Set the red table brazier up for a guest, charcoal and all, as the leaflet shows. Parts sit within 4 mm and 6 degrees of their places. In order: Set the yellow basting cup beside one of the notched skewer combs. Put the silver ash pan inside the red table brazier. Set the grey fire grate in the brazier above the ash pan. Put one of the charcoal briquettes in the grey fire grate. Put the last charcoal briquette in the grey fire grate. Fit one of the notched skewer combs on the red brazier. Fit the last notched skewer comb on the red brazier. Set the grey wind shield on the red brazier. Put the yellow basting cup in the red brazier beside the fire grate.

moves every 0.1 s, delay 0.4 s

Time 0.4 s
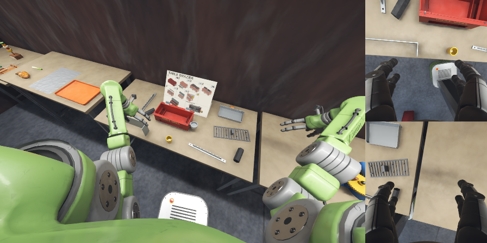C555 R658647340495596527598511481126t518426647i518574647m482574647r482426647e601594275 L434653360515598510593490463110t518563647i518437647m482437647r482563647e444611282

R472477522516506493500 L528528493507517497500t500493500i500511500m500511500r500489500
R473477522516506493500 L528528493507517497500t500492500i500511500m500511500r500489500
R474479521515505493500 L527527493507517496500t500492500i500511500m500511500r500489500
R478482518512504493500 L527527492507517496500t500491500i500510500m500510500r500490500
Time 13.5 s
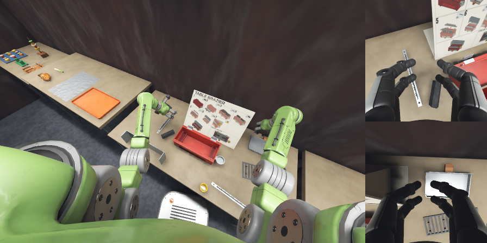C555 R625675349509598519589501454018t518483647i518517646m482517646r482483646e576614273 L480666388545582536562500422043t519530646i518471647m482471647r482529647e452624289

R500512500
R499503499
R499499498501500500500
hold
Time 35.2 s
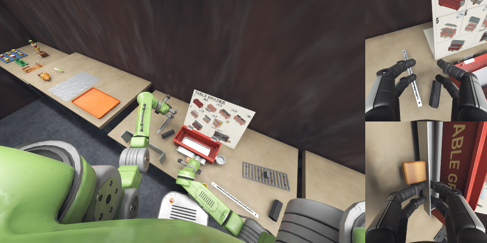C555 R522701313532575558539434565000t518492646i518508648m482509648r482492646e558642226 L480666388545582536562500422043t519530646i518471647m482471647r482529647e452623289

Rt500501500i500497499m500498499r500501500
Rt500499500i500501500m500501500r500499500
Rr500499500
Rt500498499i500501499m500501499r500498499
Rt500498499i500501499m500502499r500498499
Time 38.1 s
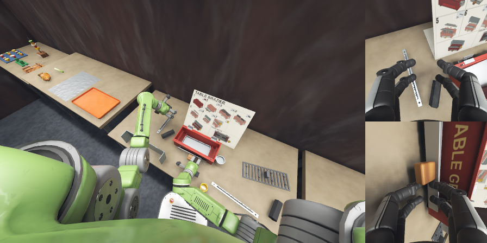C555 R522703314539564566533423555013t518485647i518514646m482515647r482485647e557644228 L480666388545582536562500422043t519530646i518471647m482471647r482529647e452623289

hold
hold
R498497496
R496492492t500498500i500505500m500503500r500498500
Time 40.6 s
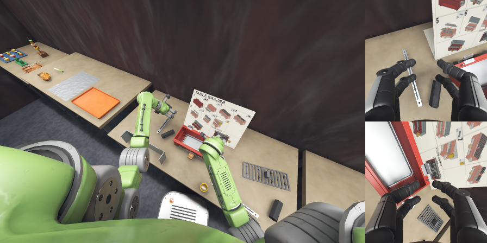C555 R554666328534582545569445547025t518480647i518520647m482520647r482479647e551639228 L480665388545582536562500422043t519530646i518471647m482471647r482529647e452623289

R554514490502511509500
R553514486502512508500
R552514482502511508500
R550514478503511508500
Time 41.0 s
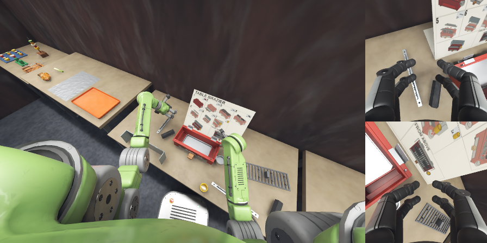C555 R576672328530586541583455535025t518480647i518520647m482520647r482479647e549639229 L480665388545582536562500422043t519530646i518471647m482471647r482529647e452623289

R548514474503511508500
R545514470503511507500
R543513467503511507500
R540513465504511507500
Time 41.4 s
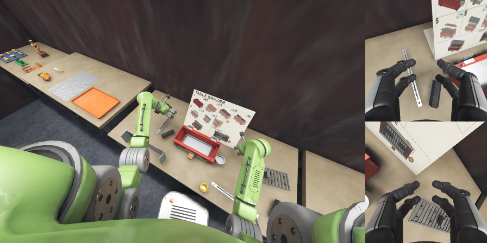C555 R595678323525589539591465521025t518480647i518520647m482520647r482479647e548640231 L480665388545582536562500422043t519530646i518471647m482471647r482529647e452623289

R536512463504511507500
R528511464505512507500
R521510466505513508500
R514508469506513509500
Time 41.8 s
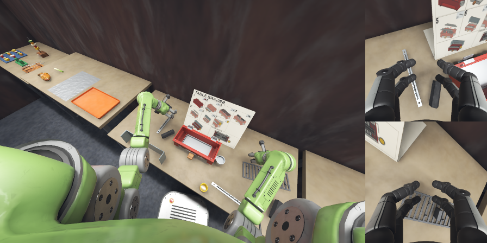C555 R614683312520589540597476505025t518480647i518520647m482520647r482479647e548640233 L480665388545582536562500422043t519530646i518471647m482471647r482529647e452623289

R509506473506513509500
R505505479505511507500
R503503485504508505500
R501501492
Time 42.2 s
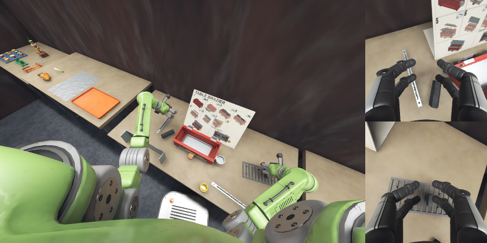C555 R627689295517588544598489485025t518480647i518521647m482520647r482479647e548640234 L480665388545582536562500422043t519530646i518471647m482471647r482529647e452623289

R500500497
R500500499500500500500
hold
hold
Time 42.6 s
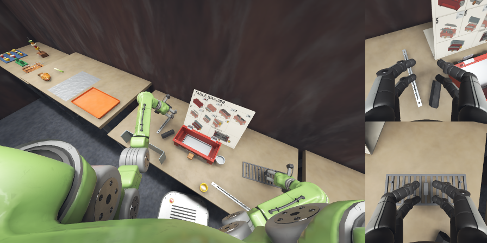C555 R630691288515586549596500471025t518480647i518521647m482520647r482479647e547640233 L480665388545582536562500422043t519530646i518471647m482471647r482529647e452623289

R499504501
R499510503
R500515504499500500500
R500518504
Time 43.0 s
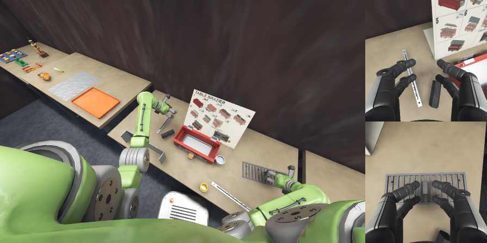C555 R630691288515586549596500470025t518480647i518521647m482520647r482479647e547640233 L480665388545582536562500422043t519530646i518471647m482471647r482529647e452623289

R501518504
R500516504t500503500i500496500m500497500r500504500
R501511503t500506500i500494500m500495500r500506500
R500508501i500494500m500495500r500506500
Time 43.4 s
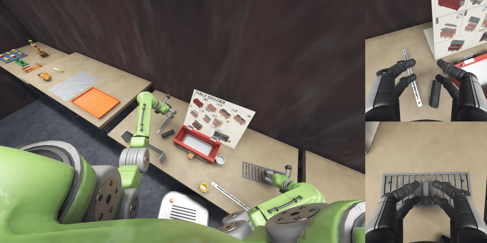C555 R630697289514587548596500471025t518480647i518521647m482520647r482479647e548641234 L480665388545582536562500422043t519530646i518471647m482471647r482529647e452623289

R500503500t500506500i500494500m500495500r500506500
Rt500505500i500494500m500495500r500506500
Rt500500499m500495500r500502500
Rt500513494i500481491m500482492r500519491
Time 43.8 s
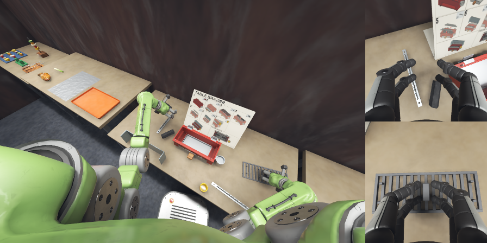C555 R630702291514587548596500471015t518485647i518516647m482516647r482484647e549642234 L480665388545582536562500422043t519530646i518471647m482471647r482529647e452623289

Rt500524487i500466479m500468481r500533480
Rt500526486i500464477m500467479r500536477
Rt500524487i500467479m500469481r500534479
Rt500523488i500467480r500533480
hold
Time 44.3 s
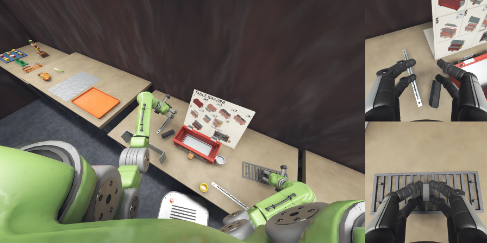C555 R630703291515587548596500470009t518487646i518512647m482512647r482488647e549642234 L480665388545582536562500422043t519530646i518471647m482471647r482529647e452623289

Ri500467479
hold
R500498500
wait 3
R499493499
R499487499
R500476499
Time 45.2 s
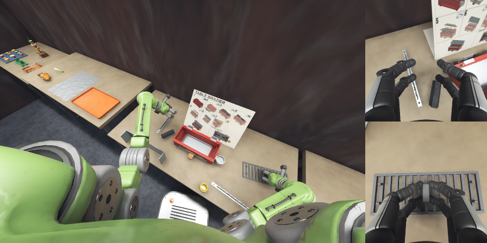C555 R630703291514587548596500471008t518488646i518512646m482512646r482488646e549642234 L480665388545582536562500422043t519530646i518471647m482471647r482529647e452623289

R500468499
R499458498
R499454498
R499460499
R499471499
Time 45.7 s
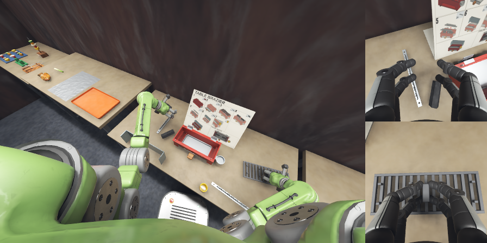C555 R630697291515587548596500470008t518488646i518512646m482512646r482488646e548641234 L480665388545582536562500422043t519530646i518471647m482471647r482529647e452623289

R500484499
R500493499
hold
hold
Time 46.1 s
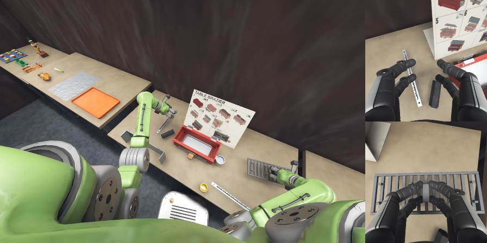C555 R630681291515587548596500470008t518488646i518512646m482512646r482488646e549638234 L480665388545582536562500422043t519530646i518471647m482471647r482529647e452623289

B500501499
B499506495
B498517485
B497530474
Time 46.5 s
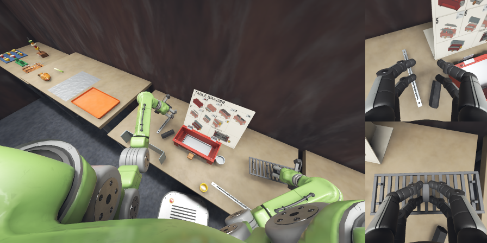C555 R630679291514587548596500471008t518488646i518512646m482512646r482488646e550638234 L480665388545582536562500422043t519530646i518471647m482471647r482529647e452623289

B497542464
B496551457
B495558451
B495561448
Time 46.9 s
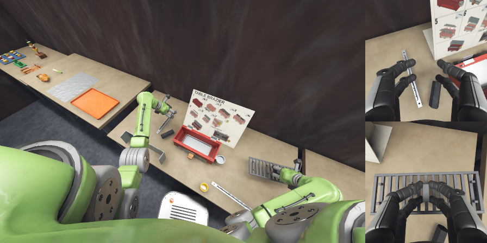C555 R629679291514587548596501471008t518488646i518512646m482512646r482488646e545638234 L479665388545582536562500422043t519530646i518471647m482471647r482529647e448623290

B496561447
B496558450
B496553454
B497545461
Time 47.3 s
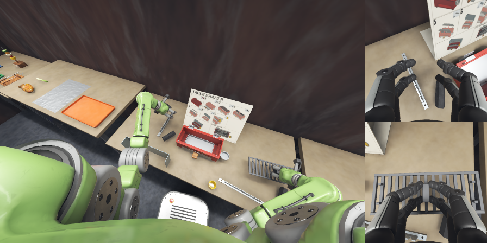C555 R629678291515587548596500471008t518488646i518512646m482512646r482488646e546638234 L479665388545582536562499422043t519530646i518471647m482471647r482529647e450623291

B498534470
B498523480
hold
hold
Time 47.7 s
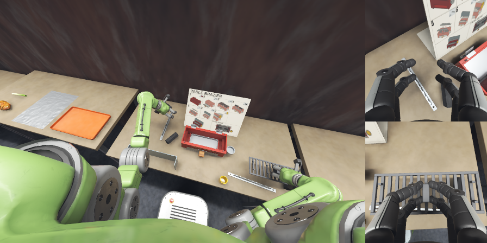C555 R630678291515587548596500471008t518488646i518512646m482512646r482488646e549638234 L480665388545582535562499422043t519530646i518471647m482471647r482529647e451623290

hold
hold
hold
hold
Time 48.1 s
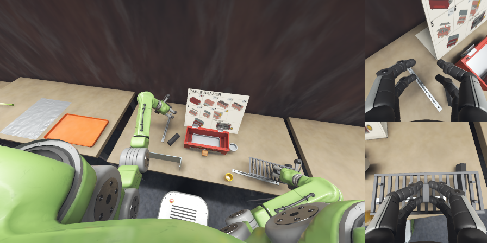C555 R631678291515587548596500470008t518488646i518512646m482512646r482488646e552638234 L481666388546582535562499422043t519530646i518471647m482471647r482529647e454623289

hold
hold
hold
hold
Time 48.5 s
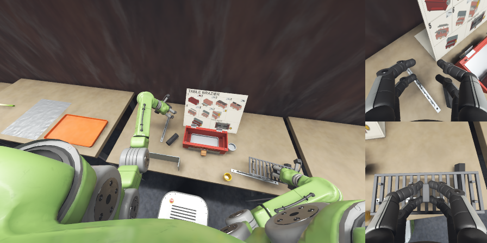C555 R629679291514587548596500471008t518488646i518512646m482512646r482488646e549638234 L479665388545582536562500422043t519530646i518471647m482471647r482529647e451623289

R495496507
R488493517500499501500
R481490528500498501500
R476488535501497501500
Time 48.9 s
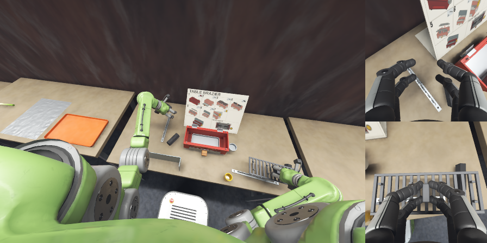C555 R630678291515587548596500471008t518488646i518512646m482512646r482488646e550638234 L480665388545582536562500422043t519530646i518471647m482471647r482529647e452623289

R473487539501497501500
R473486541501497501500
R473483541501497501500
R473480539
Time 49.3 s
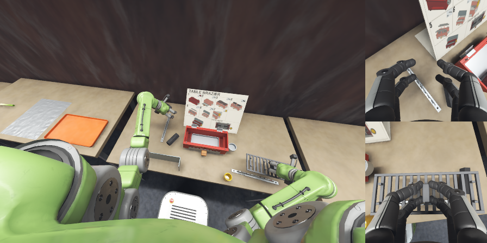C555 R625677300513587548596501472008t518488646i518512646m482512646r482488646e550637235 L480665388545582536562500422043t519530646i518471647m482471647r482529647e452623289

R472475537
R470471536501499500500
R470469535
R471470533500500499500
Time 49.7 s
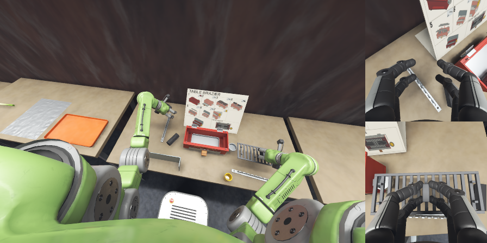C555 R614671317510587548597502476008t518488646i518512646m482512646r482488646e552635237 L480665388545582536562500422043t519530646i518471647m482471647r482529647e452623289

R471472531
R469475528500500499500
R465486521e498499513 Le500499501
R460497514501499500500
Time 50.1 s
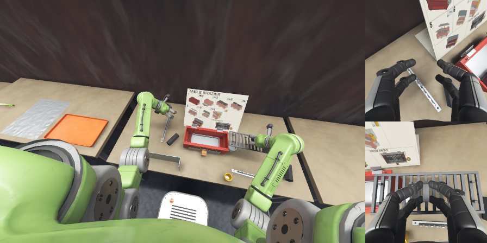C555 R602661333510587549597502477008t518488646i518512646m482512646r482488646e555632243 L480665388545582536562500422043t519530646i518471647m482471647r482529647e452623289

R455508506
R452515501501498500500
R451519499
R451519499
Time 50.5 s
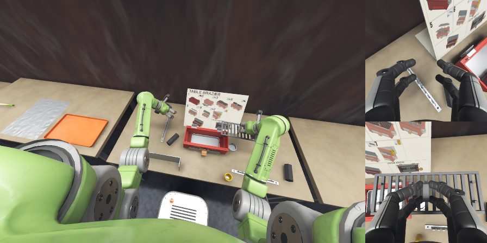C555 R588653344511587548597500476008t518488646i518512646m482512646r482488646e554630248 L480665388545582536562500422043t519530646i518471647m482471647r482529647e452622288

R451520499500499500500
R452519499500498501500
R454519498500498501500
R457517498
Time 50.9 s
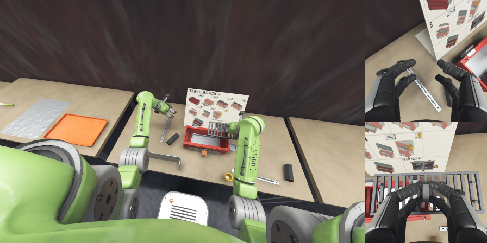C555 R569660346511587549598500478008t518488646i518512646m482512646r482488646e550633243 L480665388545582536562500422043t519530646i518471647m482471647r482529647e452622289

R465514498500499500500i500466478
R474508499
R486503499
hold
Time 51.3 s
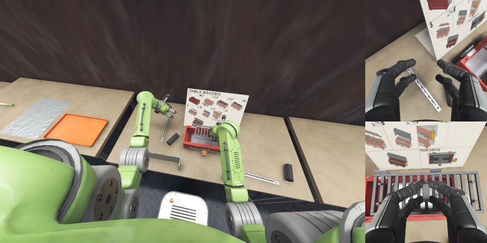C555 R549669346510587549598500480008t518488646i518512646m482512646r482488646e548634241 L480665388545582536562500422043t519530646i518471647m482471647r482529647e452622289

hold
hold
hold
R500500498501499501500e501496498 Le500494501
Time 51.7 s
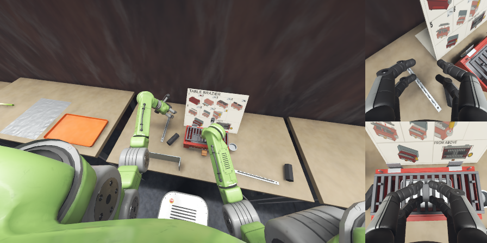C555 R540673347510587549598500480008t518488646i518511646m482512646r482488646e548635242 L480665388545582536562499422043t519530646i518471647m482471647r482529647e452622289

R499503497
R500508497501499500500
R500512498
R500513499
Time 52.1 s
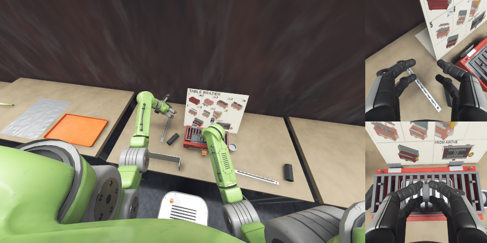C555 R540673347509587549598500481008t518488646i518511646m482512646r482488646e548634241 L480665388545582536562500422043t519530646i518471647m482471647r482529647e452621289

R500513499
R500515498
R500515498
R500514498
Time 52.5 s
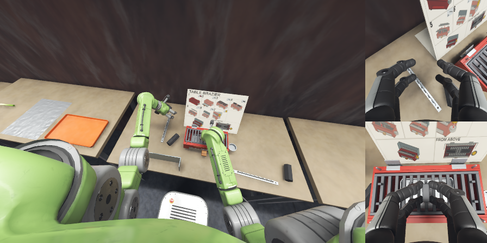C555 R540679346508586550598501482008t518488646i518511646m482512646r482488646e548636240 L480666388545582536562500422043t519530646i518471647m482471647r482529647e452622289

R499512498
R499507498
R500503499
hold
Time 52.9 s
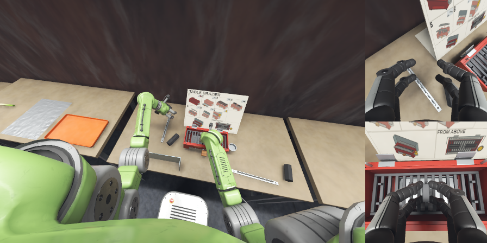C555 R540686346508586550598501482008t518488646i518511646m482512646r482488646e548638239 L480666388545582536562500422043t519530646i518471647m482471647r482529647e452622288

hold
hold
hold
R500499498
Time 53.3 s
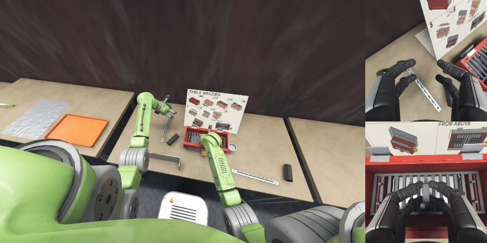C555 R539690346508586550598501482008t518488646i518511646m482512646r482488646e548638239 L480666388545582536562500422043t519530646i518471647m482471647r482529647e452622289

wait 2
R500501498t500512495i500481491m500483492r500518492
R500502498t499500500i500499500m500499500r500501500
Rt500499500i500501500m500501500r500499500
Rt500499500i500501500m500501500r500499500
Rt500498500i500501500m500501500r500499500
R501500499t500498500i500502500m500502500r500498500 L500500499t500502501i500498500m500498500r500502500
R501495497t500495500i500506500m500505500r500494500 L500503495497500501500
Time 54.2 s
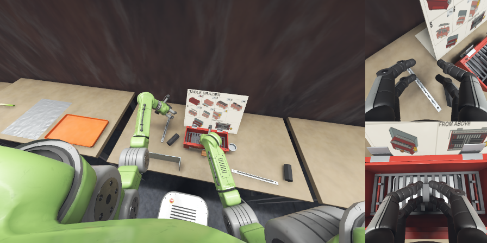C555 R539690347508586550598501482011t518486647i518513647m482514646r482486647e548638239 L480666388545582536562500422043t519530646i518471647m482471647r482529647e452622289

R501489496t500496500m500506500r500493500 L500507490494500502500t500501500
R502481495m500504500r500496500 L500511485490499503500
R505476494i500501500r500499500 L499516480486499503500
R515476496501499500500 L499519478484500504500
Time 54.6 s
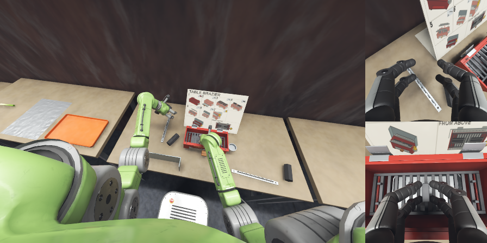C555 R540690346508586550598501482017t518483647i518516647m482516646r482484647e548638239 L480667388545583534562499422046t519531647i518470647m482470647r482531647e452622289

R526478499502497499500 L499520477483500504500
R539480502502496499500 L499521476482499504500
R548482504502496500500 L499522475482499504500
R552483505503496500500 L499522476482499504500
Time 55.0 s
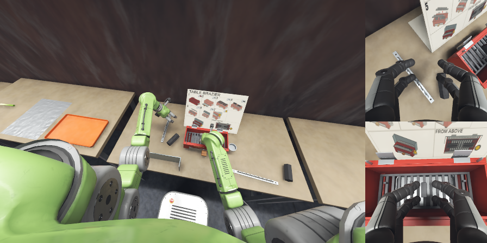C555 R542681345508586550598501482023t518481647i518520647m482520646r482480647e549637237 L479674380541589519563487424046t519531647i518469647m482469647r482531647e453620291

R551483505503495499500 L499521477483500503500
R550483505503495499500 L499521478483500503500
R547484505503496499500 L499520479484500503500
R539487504503497499500 L499515483488499502500
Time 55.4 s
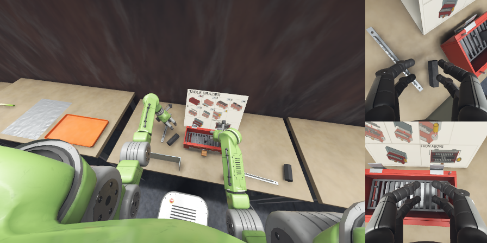C555 R561674346505584554599502489023t518481647i518520647m482520646r482480647e550636237 L479683370535593496565472430046t519531647i518469647m482469647r482531647e454618295

R528490502502498499500 L499510487492499501500
R514494500 L499504493496500501500
L500501496498500500500
R500499499 L500499499
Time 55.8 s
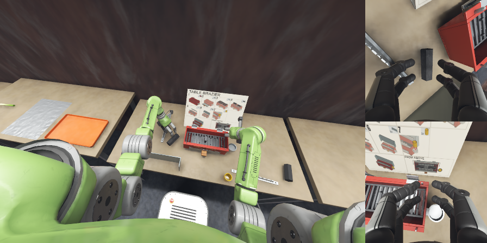C555 R580667348502582557600501495023t518481647i518520647m482520646r482480647e552634242 L478692361532592475567460438046t519531647i518469647m482469647r482531647e454616301

R500499499 L499499499500500500500
L500500499
L501504498
L502509496
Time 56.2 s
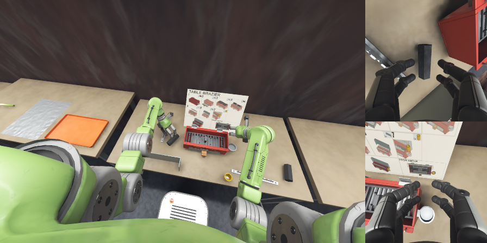C555 R583666349502581558600500496023t518481647i518520647m482520646r482480647e553634243 L478693359532591472567457440046t519531647i518469647m482469647r482531647e454615302

L504514495
L505517494
L505517494
L505515494t500497500i500503500m500503500r500497500
